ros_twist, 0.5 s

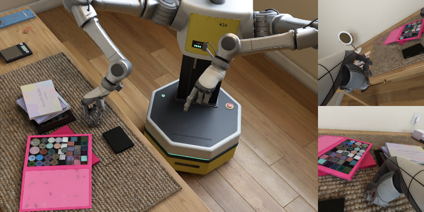R 626 -414 18, 42 13 -90, 23 -97 -3, 0, tips 17 39 135, 17 60 135, 7 47 78, -11 44 69. L 597 -29 183, 16 -8 -98, -89 41 -18, 0, tips 27 -85 102, 31 -118 131, 6 -44 71, -10 -41 63. Camera 1711 -99 1319, -68 -4 -73, -14 99 8

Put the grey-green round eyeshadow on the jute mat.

right_twist: {linear: {x: 0.000, y: 0.000, z: 0.000}, angular: {x: 0.00, y: 0.00, z: 0.00}}
right_gripper: {position: 0.003}
right_thumb: {thumb_x: 0.000, thumb_y: -0.008, thumb_z: 0.002}
right_index: {index_x: -0.001, index_y: 0.014, index_z: 0.000}
right_middle: {middle_x: 0.000, middle_y: 0.000, middle_z: 0.006}
right_ring: {ring_x: 0.000, ring_y: -0.001, ring_z: 0.006}
left_twist: {linear: {x: 0.000, y: 0.000, z: 0.000}, angular: {x: 0.00, y: 0.00, z: 0.00}}
left_gripper: {position: 0.000}
left_thumb: {thumb_x: 0.000, thumb_y: 0.000, thumb_z: 0.000}
left_index: {index_x: 0.000, index_y: 0.000, index_z: 0.000}
left_middle: {middle_x: 0.000, middle_y: 0.000, middle_z: 0.000}
left_ring: {ring_x: 0.000, ring_y: 0.000, ring_z: 0.000}
